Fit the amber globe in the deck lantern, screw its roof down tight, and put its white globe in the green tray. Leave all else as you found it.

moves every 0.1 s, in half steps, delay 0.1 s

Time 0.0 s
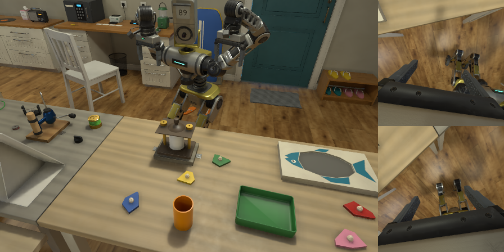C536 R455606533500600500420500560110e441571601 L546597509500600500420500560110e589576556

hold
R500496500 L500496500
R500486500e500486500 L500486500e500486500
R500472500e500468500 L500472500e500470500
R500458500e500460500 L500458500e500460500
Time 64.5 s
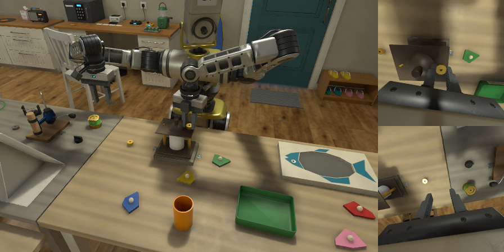C536 R420615451500600500403500523043e384587508 L503629431500600500595500468023e572555433

L501500501500390500500
L501500501500390500500
L500500503503390500500e482466533
L500500503500392500500
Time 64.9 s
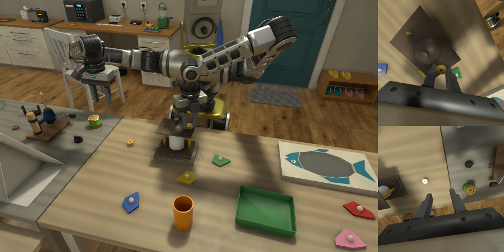C536 R420616451500600500403500523043e384587508 L503629431500600500587500549023e569547439

L499500501500398500500
L500500500500436500500
hold
hold
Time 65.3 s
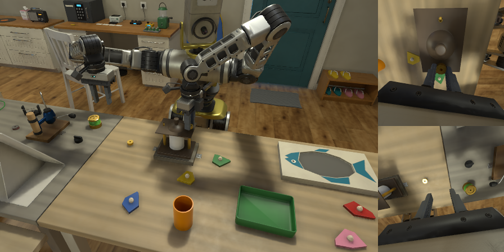C536 R420615451500600500403500523043e384587508 L503629431500600500545500590023e565541445

L500500500500500500500
L500500500500508500511
L499500501500546500500
L499498501500588500500
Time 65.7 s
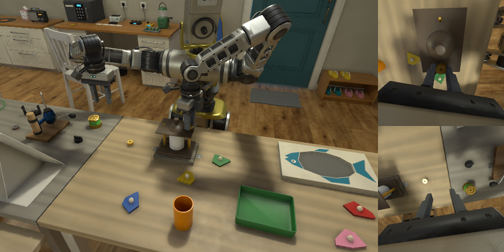C536 R420615451500600500403500523043e384587508 L503629431500600500551500586034e565541445

L500498500500606500500
L501498499500610500500
L500500500500610500500
L500500500500608500500
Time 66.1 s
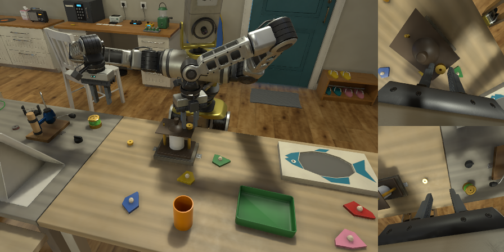C536 R420615451500600500403500523043e384587508 L503629432500600500597500524034e570548438

L500500500500608500500e511530477
L500500500500610500500
L500500500500610500500
L500500500500610500500e506528480
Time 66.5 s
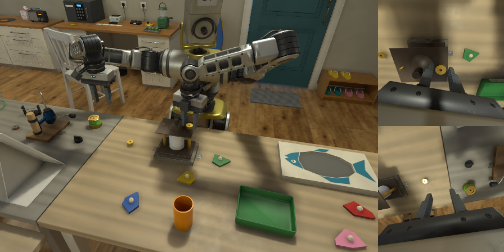C536 R420615451500600500403500523043e384587508 L503629432500600500583500444034e572555432

L500500500500610500500
L500500500500610500500
L500502500500608500500
L500500500500608500500e504524487
